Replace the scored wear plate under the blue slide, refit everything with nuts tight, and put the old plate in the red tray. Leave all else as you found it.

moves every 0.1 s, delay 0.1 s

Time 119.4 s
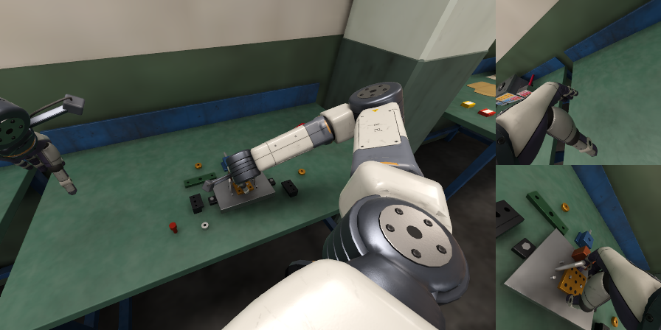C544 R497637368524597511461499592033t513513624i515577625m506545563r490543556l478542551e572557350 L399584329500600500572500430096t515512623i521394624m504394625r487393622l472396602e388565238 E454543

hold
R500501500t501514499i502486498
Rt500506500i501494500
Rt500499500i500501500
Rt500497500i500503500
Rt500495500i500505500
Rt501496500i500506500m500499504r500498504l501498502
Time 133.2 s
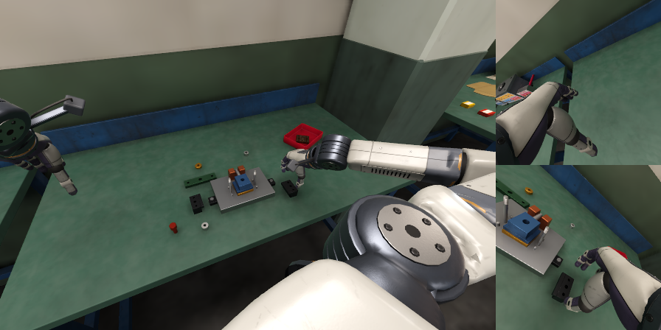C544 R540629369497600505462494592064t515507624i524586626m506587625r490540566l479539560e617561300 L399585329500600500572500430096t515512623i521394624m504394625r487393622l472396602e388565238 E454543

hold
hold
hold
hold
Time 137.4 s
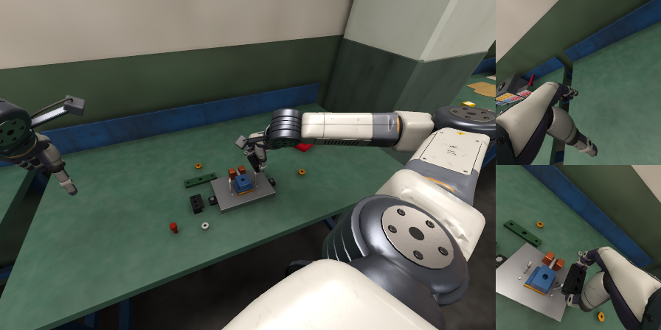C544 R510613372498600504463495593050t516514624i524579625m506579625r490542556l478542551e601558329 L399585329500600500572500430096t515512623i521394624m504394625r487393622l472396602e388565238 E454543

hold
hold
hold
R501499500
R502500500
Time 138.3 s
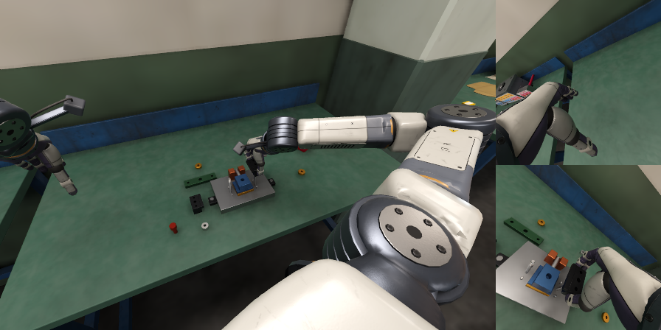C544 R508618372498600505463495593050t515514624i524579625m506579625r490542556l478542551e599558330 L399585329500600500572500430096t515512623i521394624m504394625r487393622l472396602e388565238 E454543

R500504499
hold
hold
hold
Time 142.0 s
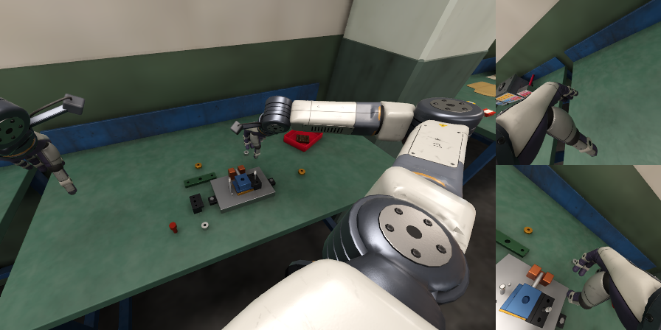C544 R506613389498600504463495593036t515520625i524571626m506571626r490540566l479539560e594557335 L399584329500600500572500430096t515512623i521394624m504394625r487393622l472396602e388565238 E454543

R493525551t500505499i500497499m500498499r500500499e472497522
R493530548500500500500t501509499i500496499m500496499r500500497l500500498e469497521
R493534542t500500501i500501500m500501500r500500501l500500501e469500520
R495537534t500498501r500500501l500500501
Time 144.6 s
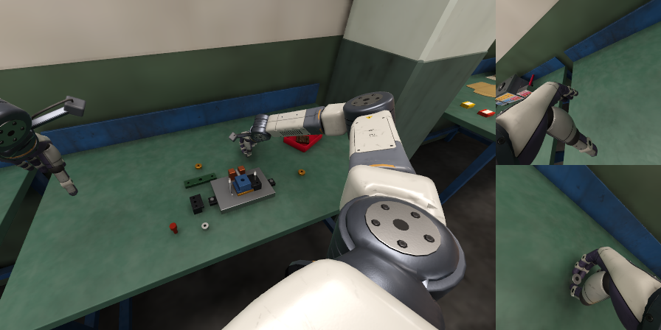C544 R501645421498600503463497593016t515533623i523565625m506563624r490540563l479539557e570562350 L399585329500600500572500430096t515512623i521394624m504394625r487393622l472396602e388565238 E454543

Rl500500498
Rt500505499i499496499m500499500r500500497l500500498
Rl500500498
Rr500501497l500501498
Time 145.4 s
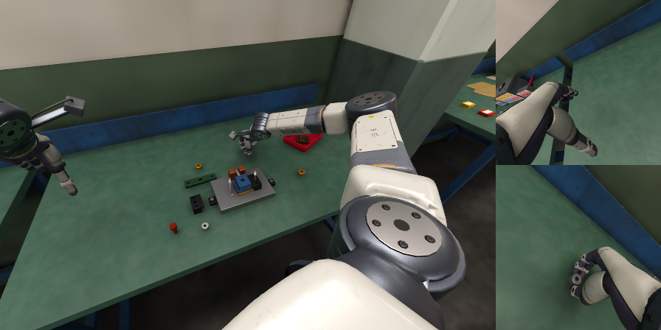C544 R501642420499600503463497593016t515533623i524564625m507563624r490541557l478541552e571561350 L399585329500600500572500430096t515512623i521394624m504394625r487393622l472396602e388565238 E454543

R504461475
R506461465t501506498r499501499
R507465459500499499500t501508498i499495499
R507470455t501509498i499494499m499497499r499501499
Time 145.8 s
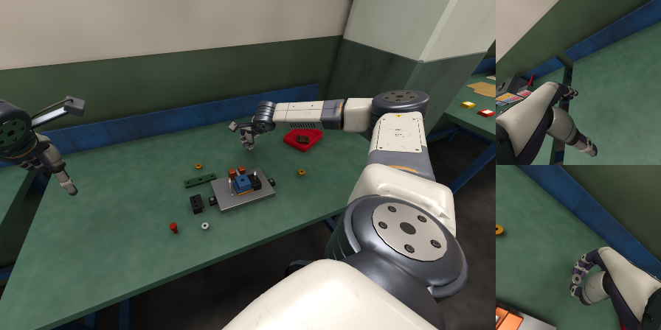C544 R503627409499600504463496593016t515533623i524564625m507563624r490542556l478542551e581558345 L399585329500600500572500430096t515512623i521394624m504394625r487393622l472396602e388565238 E454543

R507473453t501511497m499496499
R508477452i499493498
R508482450i499492498m500495498r500501500
R508487449e521504480
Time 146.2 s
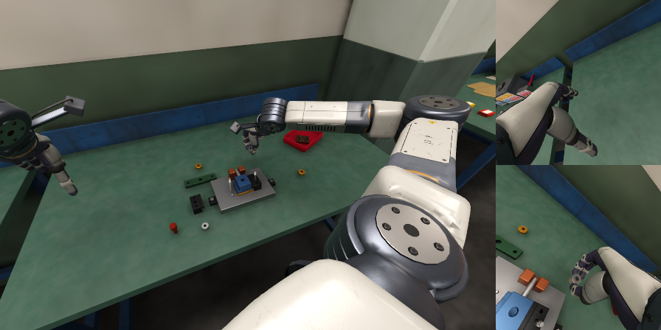C544 R505617393499600504462496593015t515534623i523564625m506563624r490542556l478542551e592557337 L399585329500600500572500430096t515512623i521394624m504394625r487393622l472396602e388565238 E454543

R507497455t501511497e517505483
R505509466e511504488
R503516480499500500500e505501493
R501517492t501507498i499495499m500498500e501501498
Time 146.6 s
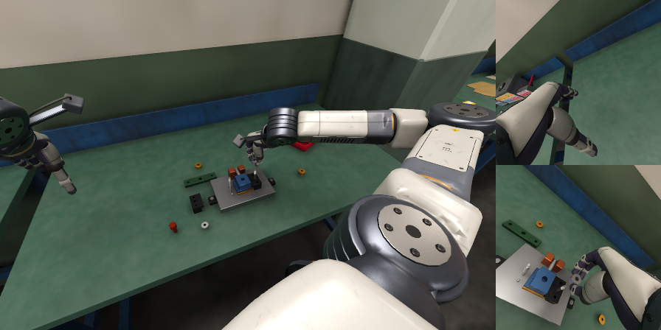C544 R508615373499600504462496593015t515533624i523564625m506562624r490543556l478542551e599558330 L399584329500600500572500430096t515512623i521394624m504394625r487393622l472396602e388565238 E454543

R500512498
hold
R500502500m500497499
hold
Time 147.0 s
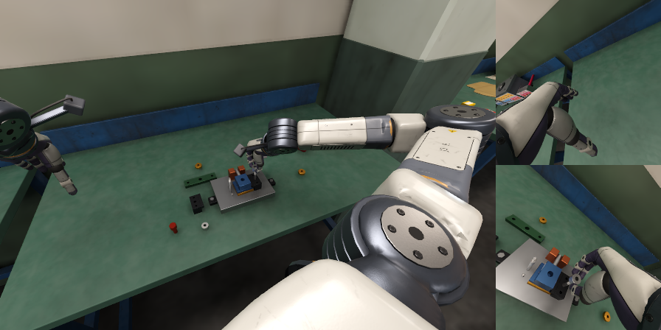C544 R508620372499600503462496593015t515533624i523564626m506563625r490543556l478542551e599558330 L399585329500600500572500430096t515512623i521394624m504394625r487393622l472396602e388565238 E454543

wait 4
R499499500
hold
hold
hold
R501501500
R502501499
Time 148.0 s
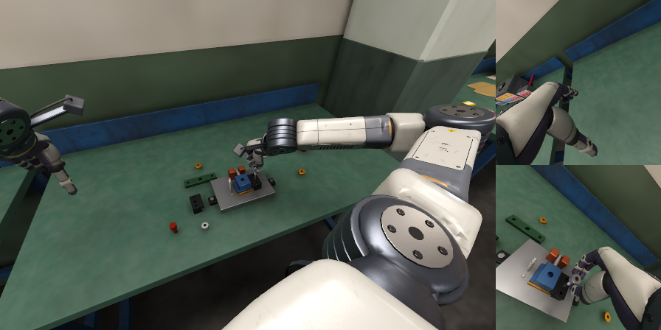C544 R508619372499600503462497593015t515533624i523564626m506563625r490543556l478542551e599558330 L399585329500600500572500430096t515512623i521394624m504394625r487393622l472396602e388565238 E454543

R502503499
R501504499
R500506500
R500506500
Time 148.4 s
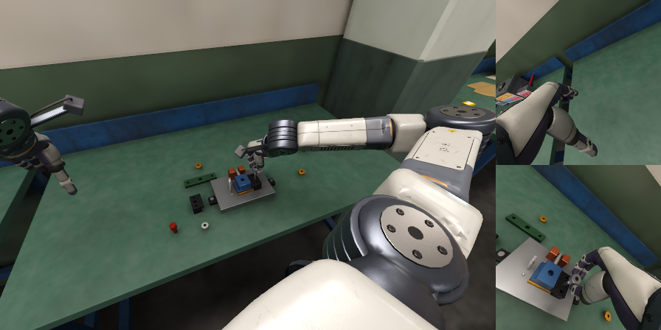C544 R509621372499600503462497593015t515533624i523564626m506563625r490543556l478542551e599558330 L399585329500600500572500430096t515512623i521394624m504394625r487393622l472396602e388565238 E454543

R500506500
R500505500
R500505500
R500506500
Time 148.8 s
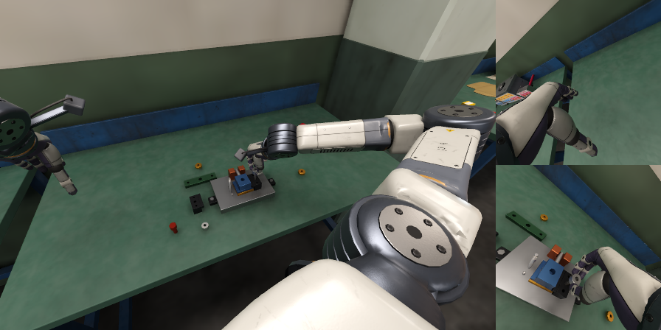C544 R509623372499600503462497593015t515533624i523564626m506563625r490543556l478542551e599558330 L399585329500600500572500430096t515512623i521394624m504394625r487393622l472396602e388565238 E454543

R500506500
R500506500
R500506500
R500506500
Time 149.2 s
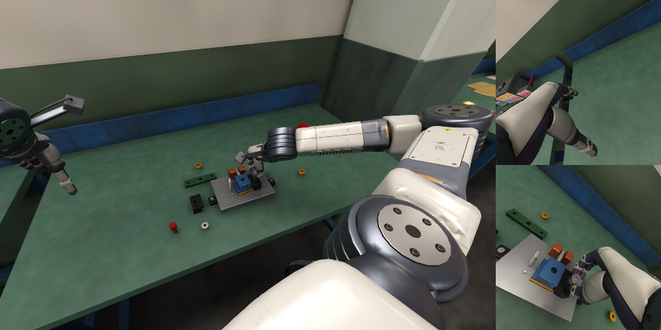C544 R509625372499600503462497593015t515533624i523564626m506563625r490543556l478542551e599558331 L399585329500600500572500430096t515512623i521394624m504394625r487393622l472396602e388565238 E454543

R500505500
R500505500
R500506500
R500506500
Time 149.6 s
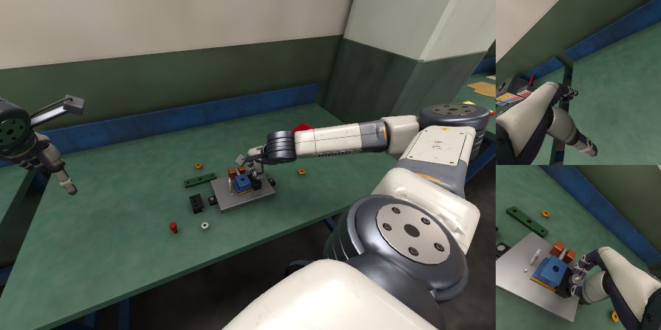C544 R509628372499600503462497593015t515533624i523564626m506563625r490543556l478542551e598558331 L399585329500600500572500430096t515512623i521394624m504394625r487393622l472396602e388565238 E454543

R500506500
R500506500
R500504500
R500502500
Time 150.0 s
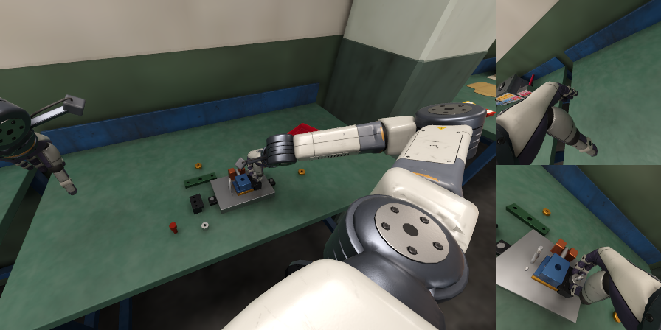C544 R509630372499600503462497593015t515533624i523564626m506563625r490543556l478542551e597558332 L399585329500600500572500430096t515512623i521394624m504394625r487393622l472396602e388565238 E454543

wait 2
Rt500503499i500497499m500499499
Rt500500501i500500501m500500501
Rt500498500i500502500m500502500
Rt500496500i500504500m500504500
Rt500493500i500506500m500506500r500499502l500499501
Rt500492500i500505499r500500504l500499504
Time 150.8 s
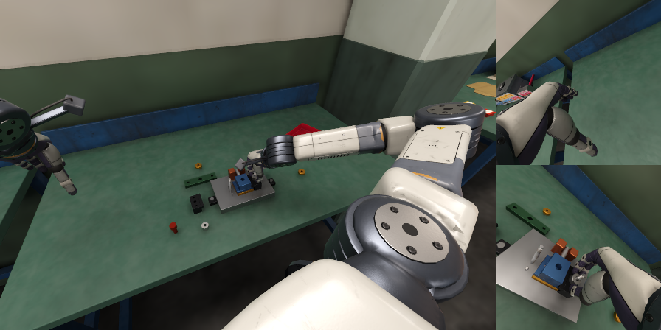C544 R509631372499600503462496593020t515532624i523567626m506565625r490543556l478542551e597558332 L399585329500600500572500430096t515512623i521394624m504394625r487393622l472396602e388565238 E454543

Rt500490501i500504500r500498506l500499503
Rt500490501i500503499r500499503l501499505
R500496499t500490501i500499500r500497504l501499504
R501488499t500489502r500498503l501499504
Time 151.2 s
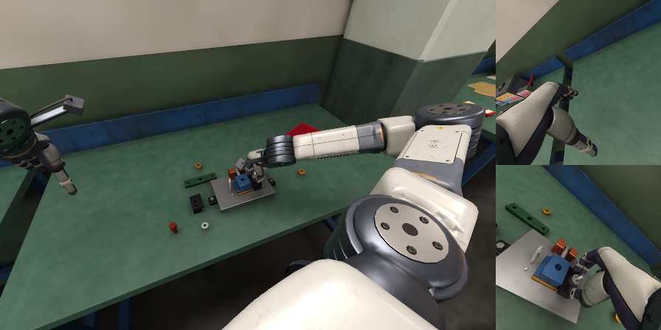C544 R509631372499600503462496593027t515528623i523571625m506569625r490541561l478540556e597558332 L399585329500600500572500430096t515512623i521394624m504394625r487393622l472396602e388565238 E454543

R500476499t500482500i500510500m500513500r500499503
R500465500t500485500i500516500m500517500r500500502
R495463498t500490500l500500501
R486467495501500498500r500501501
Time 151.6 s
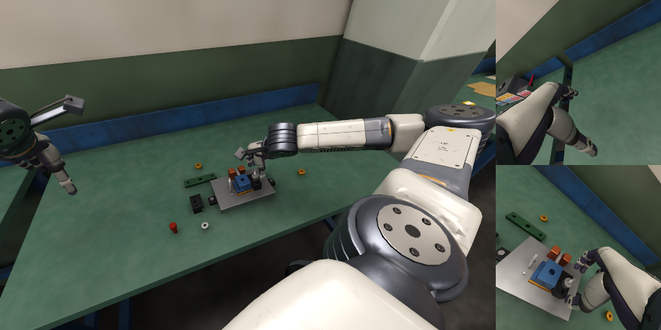C544 R509620372499600504463496593059t515509624i524582625m506582625r490540565l479539559e599558330 L399585329500600500572500430096t515512623i521394624m504394625r487393622l472396602e388565238 E454543

R473477490501500497500
R459487485502500496500
R451497482502500495500e446491540
R447503480503499495500e437490540
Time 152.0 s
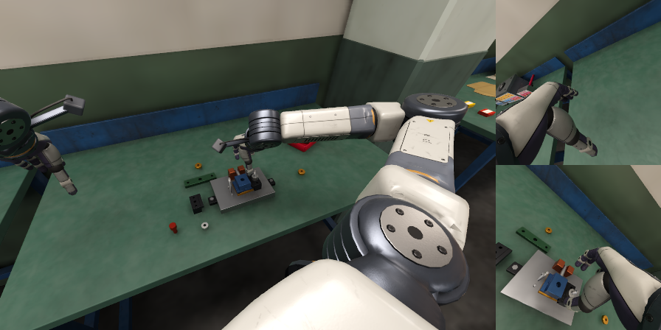C544 R496611367503600506462496593064t515507625i523586625m506586625r490540566l478539560e591557338 L399585329500600500572500430096t515512623i521394624m504394625r487393622l472396602e388565238 E454543

R448508480503499495500e432491535
R450513480502500495500e431495529
R451517481502500496500e428498521
R452522482502500496500
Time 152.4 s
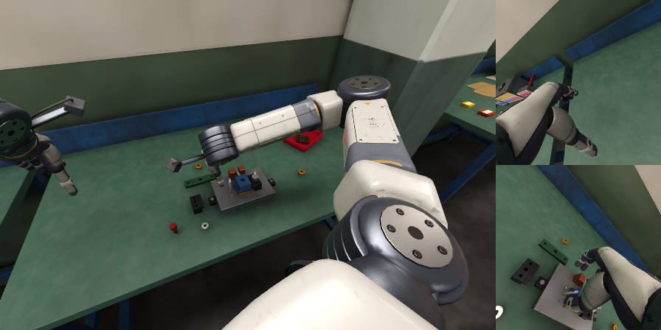C544 R475616359510599509462496592064t515507625i523586625m506586625r490540566l478539560e563554353 L399585329500600500572500430096t515512623i521394624m504394625r487393622l472396602e388566238 E454543

R457526484503499496500
R466530486502499496500
R479529491502500497500
R490522496
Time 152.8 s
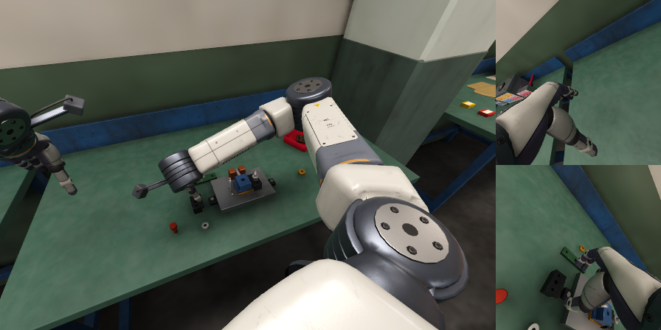C544 R460627353516598512461495592064t515507625i523586625m506586625r490540566l478539560e537557357 L399585329500600500572500430096t515512623i521394624m504394625r487393622l472396602e388565238 E454543

R498513499
R501506500
hold
hold
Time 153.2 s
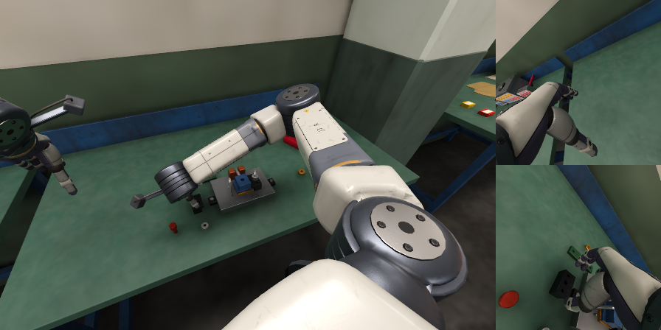C544 R458631352517598513461495592064t515507625i523586625m506586625r490540566l478539560e532560357 L399585329500600500572500430096t515512623i521394624m504394625r487393622l472396602e388565238 E454543

R500508500500499500500
R499517500e495506499
R500522500499499499500e495508499
R500521500t500503500i500497500m500497500e496509499
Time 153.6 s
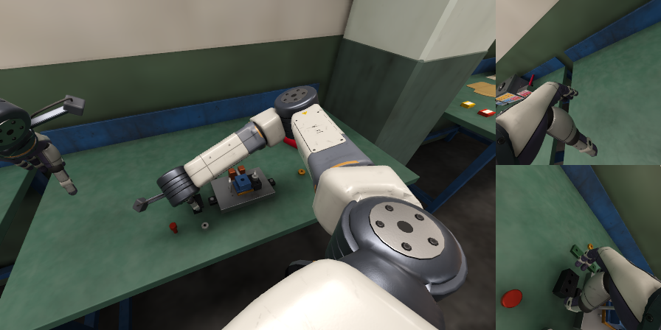C544 R458636352517598513460495592064t515507625i523586625m506586625r490540566l478539560e531562357 L399585329500600500572500430096t515512623i521394624m504394625r487393622l472396602e388565238 E454543

R500516499t500508500i500496501m500496500l500500499e496507499
R499509499t500503500i500498500m500498500l501500500
R500504500t500510499i500494500m500495499r500500499l501500499
Rt500498500i500500499m500501500r500500501l501500500
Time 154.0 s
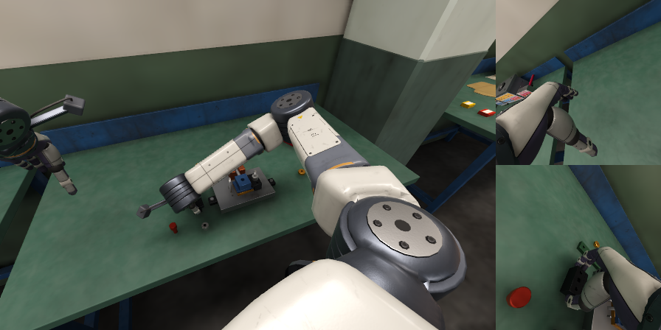C544 R458641352517598512460496591057t515512625i523583626m506583625r490540566l479539559e530564357 L399585329500600500572500430096t515512623i521394624m504394625r487393622l472396602e388565238 E454543

Ri500501500m500501500
Rt500504500i500498500m500498500r500500501
Rt501518498i500491500m500491499r500500498l500500498
Rt502530494i499485498m500486497r500500497
Rt502532492i499484497m500485496l500500497
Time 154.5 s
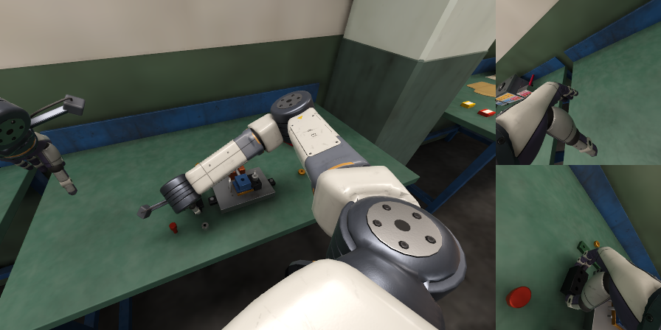C544 R458642352517598512460496591053t515513625i524581625m506581625r490540566l479539559e530564356 L399585329500600500572500430096t515512623i521394624m504394625r487393622l472396602e388565238 E454543

Rt502533492i498483497m500484496r500500497
Rr500500497l501501498
Rl501501498
Rr500500497l501501498
hold
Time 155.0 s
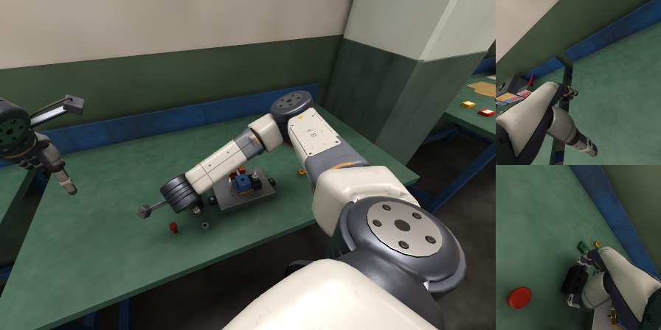C544 R458642352518598512460496591050t515515624i523580625m506580625r490540561l479540555e530564356 L399585329500600500572500430096t515512623i521394624m504394625r487393622l472396602e388565238 E454543

Rr500501497l500500498
R500496500
R500489500r500501497l500500498
R502478501
R505465502
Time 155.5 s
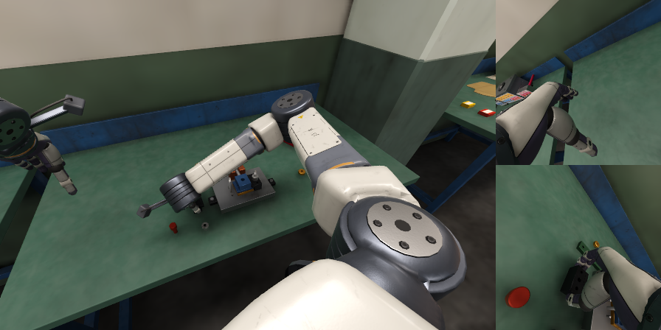C544 R458640352518598512460496591050t515515625i523580625m506580625r490541558l479540553e531564356 L399585329500600500572500430096t515512623i521394624m504394625r487393622l472396602e388565238 E454543

R512456504501501500500t503532491r499501499l500501499e519478502
R520453507e529476501 Le500500500
R528457511500501500500e539478499
R535464514
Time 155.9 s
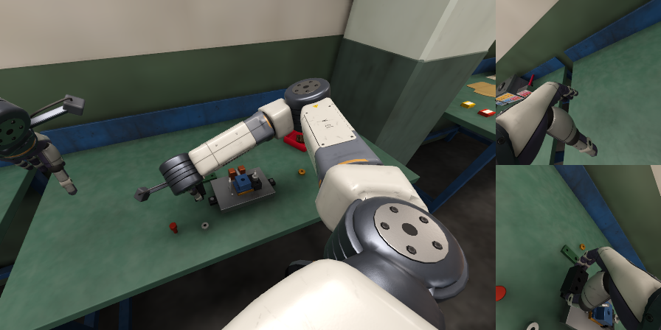C544 R463624354517598513461495592050t515515624i523580625m506580625r490542556l478541551e539556357 L399585329500600500572500430096t515512623i521394624m504394625r487393622l472396602e388565238 E454543

R539471515
R542480516500501500500
R538491515
R529503511
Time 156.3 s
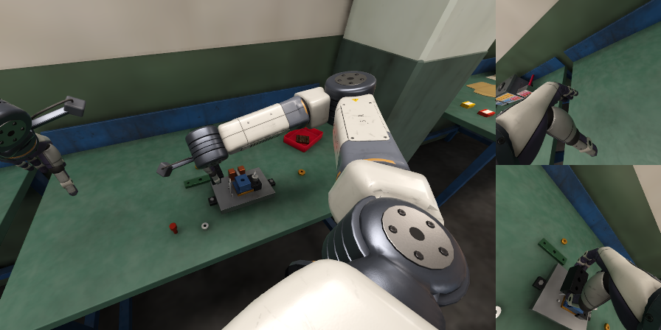C544 R478613360517598512461495592050t516515624i523580625m506580625r490542556l478541551e559552354 L399585329500600500572500430096t515512623i521394624m504394625r487393622l472396602e388565238 E454543

R516511506
R507514502
R501510501
hold
